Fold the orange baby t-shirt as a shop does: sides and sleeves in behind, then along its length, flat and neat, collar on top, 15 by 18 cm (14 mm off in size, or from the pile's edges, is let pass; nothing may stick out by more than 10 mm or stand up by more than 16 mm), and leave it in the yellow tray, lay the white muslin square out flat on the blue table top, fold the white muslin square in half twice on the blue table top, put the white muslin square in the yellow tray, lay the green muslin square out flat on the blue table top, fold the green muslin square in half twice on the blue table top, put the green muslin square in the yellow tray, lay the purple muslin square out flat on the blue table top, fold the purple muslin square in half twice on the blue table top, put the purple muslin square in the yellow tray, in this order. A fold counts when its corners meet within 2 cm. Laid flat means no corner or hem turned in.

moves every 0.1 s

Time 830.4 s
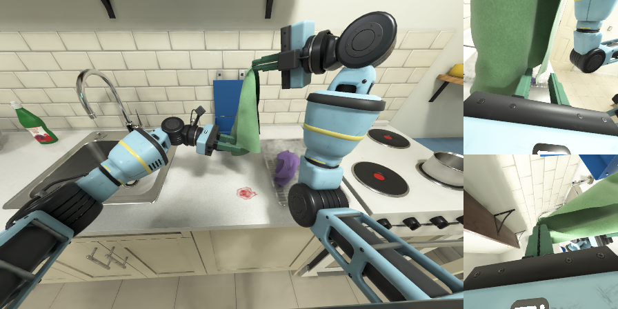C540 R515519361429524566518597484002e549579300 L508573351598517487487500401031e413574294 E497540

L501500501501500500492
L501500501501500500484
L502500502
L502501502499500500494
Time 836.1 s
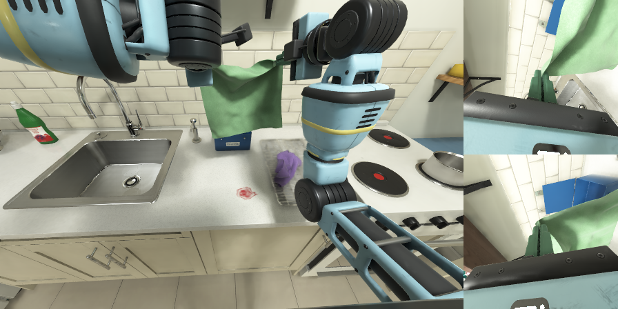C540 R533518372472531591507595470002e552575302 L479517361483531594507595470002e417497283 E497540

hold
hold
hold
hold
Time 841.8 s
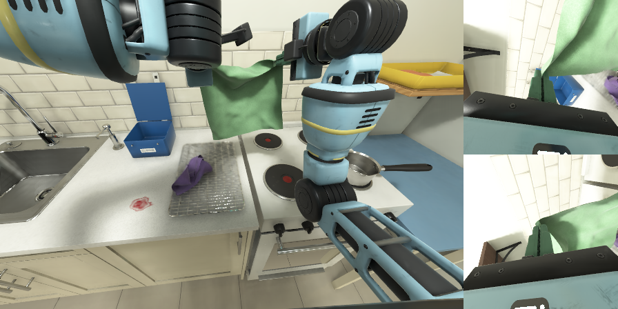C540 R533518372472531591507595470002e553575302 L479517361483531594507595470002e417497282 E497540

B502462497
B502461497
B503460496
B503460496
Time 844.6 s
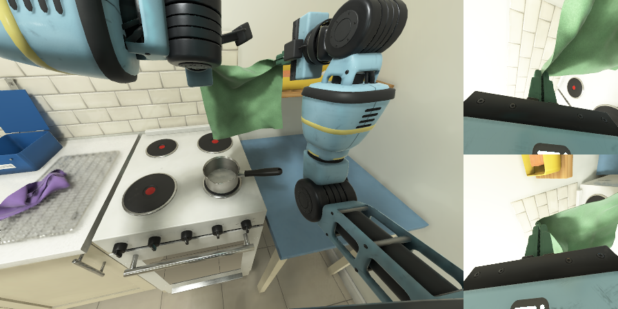C540 R533517372472531591507595470002e550575302 L479517361483531594507595470002e415497282 E497540

B502462497
B502462497
B502462496
B503463496
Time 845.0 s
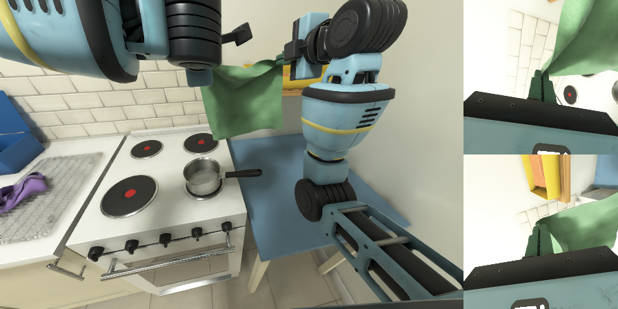C540 R533518372472531591507595470002e553575302 L479517361483531594507595470002e417497283 E497540

B503463497
B502464497
B502465497
B502466497
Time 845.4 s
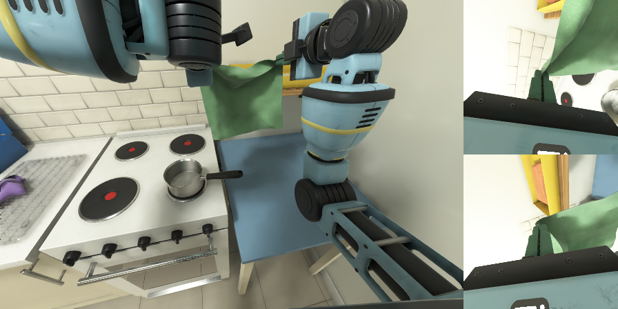C540 R533518372472531591507595470002e552575302 L479517361483531594507595470002e417497282 E497540

B502466497
B502467497
B502467497
B501468497
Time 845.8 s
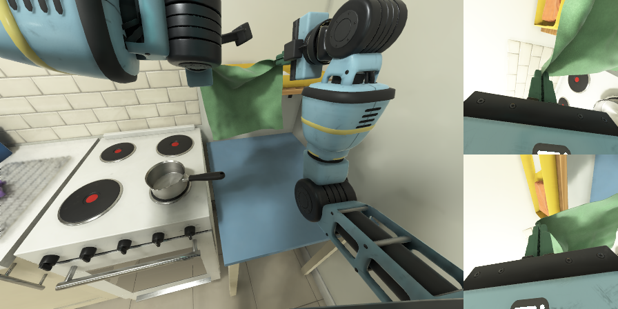C540 R533518372472531591507595470002e552575302 L479517361483531594507595470002e417497282 E497540

B501469497
B502471497
B502472497
B502472497
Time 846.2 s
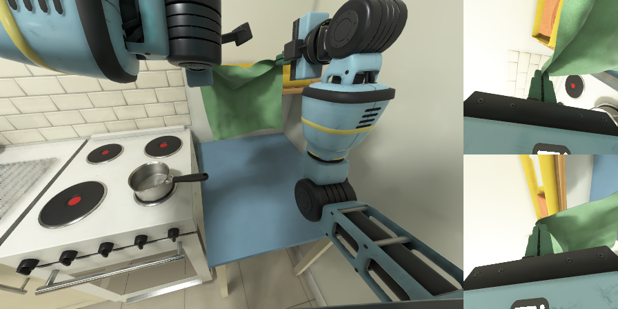C540 R533518372472531591507595470002e552575302 L479517361483531594507595470002e417497283 E497540

B502473498
B501474498
B501475498
B501476497
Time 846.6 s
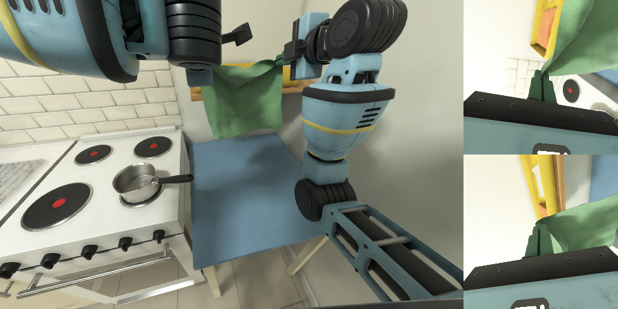C540 R533518372472531591507595470002e551575302 L479517361483531594507595470002e415497282 E497540

B502477498
B502478498
B501479498
B501480498
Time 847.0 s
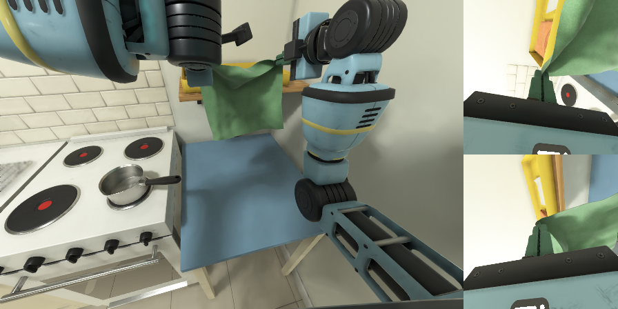C540 R533518372472531591507595470002e552575302 L479517361483531594507595470002e417497282 E497540

B501481498
B501482498
B501483498
B501485499
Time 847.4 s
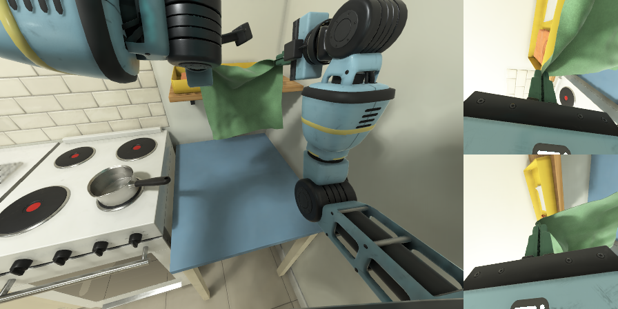C540 R533518372472531591507595470002e551575302 L479517361483531594507595470002e416497282 E497540

B501486499
B501487499
B501488499
B500489499
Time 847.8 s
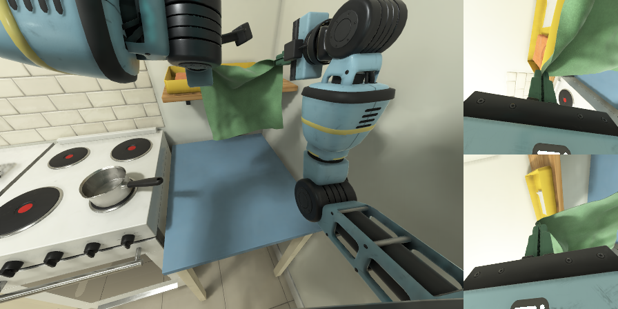C540 R533518372472531591507595470002e552575302 L479517361483531594507595470002e416497282 E497540

B500491499
B500492499
B501493499
B501494500
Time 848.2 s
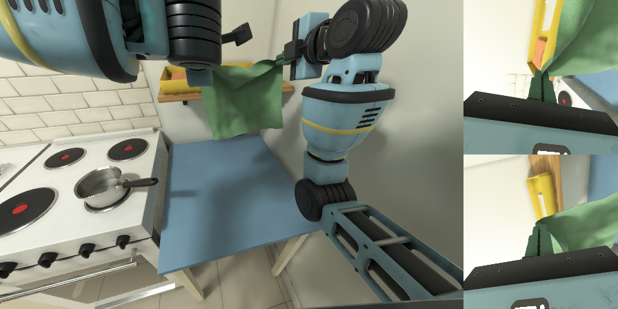C540 R533517372472531591507595470002e552575302 L479517361483531594507595470002e417497283 E497540

B500495500
B500497500
B500498499
hold
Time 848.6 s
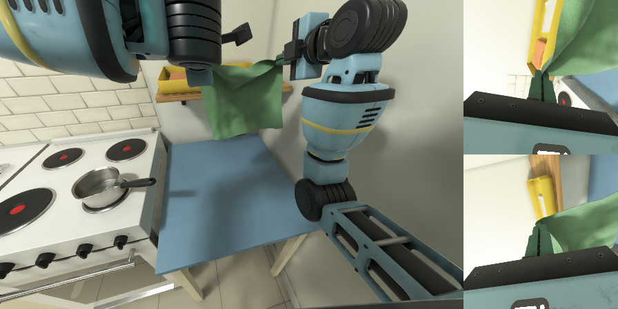C540 R533517372472531591507595470002e552575303 L479517361483531594507595470002e417497283 E497540

hold
hold
hold
hold
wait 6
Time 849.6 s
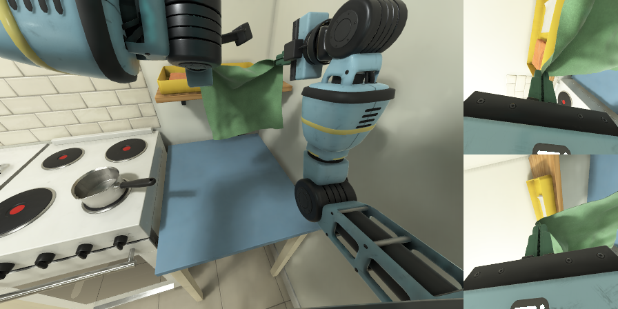C540 R533518372472531591507595470002e552575302 L479517361483531594507595470002e417497283 E497540

R499506503 L499506502
R498513505500501500500 L498512504500499500500
R497518507 L497516505
R497518507500501499500 L497515505500499501500
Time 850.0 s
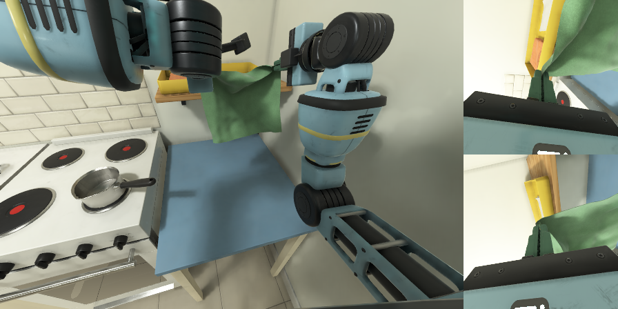C540 R532522374473531591506595470002e552579301 L478522363482531593507595470002e417499284 E497540

R497519507 L496517506499499500500
R497521508500501499500 L496519506499499500500
R497523509 L496521506499499500500
R497524509500501499500 L496522506499499500500e501507505
